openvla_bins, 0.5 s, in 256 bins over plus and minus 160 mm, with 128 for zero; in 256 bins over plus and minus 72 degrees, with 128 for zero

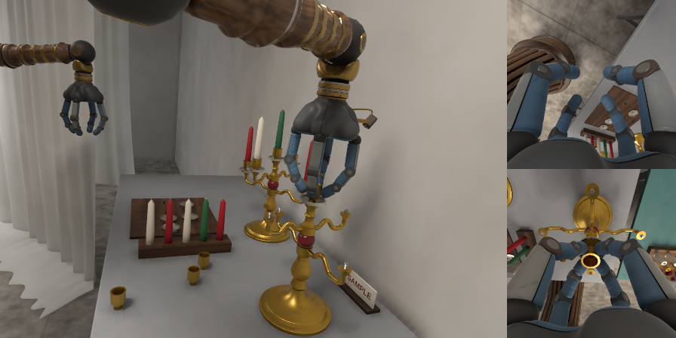R 127 37 639, -13 96 25, -36 19 -91, 25, tips 0 -23 179, 21 0 179, 0 22 178, -23 1 179. L -649 -151 1191, -11 97 24, -5 -24 97, 59, tips 0 40 179, 39 0 179, 0 -39 179, -39 0 179. Camera 468, 11 -97 -24

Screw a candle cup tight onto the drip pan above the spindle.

128 128 128 131 112 124 36 128 119 132 141 128 135 130 139 133 115 130 135 128 128 128 128 128 128 77 128 128 128 128 128 128 128 128 128 128 128 128
